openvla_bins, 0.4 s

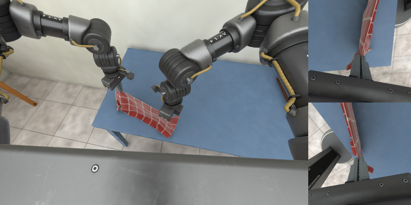R 65 61 568, 0 50 86, 51 -74 43, 2. L -176 -66 641, 0 49 87, -51 75 -42, 2. Base. Head 3 60. Camera 696, 0 -50 -87

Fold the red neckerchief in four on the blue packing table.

137 122 147 128 128 128 7 137 121 147 128 128 128 0 128 128 128 128 128
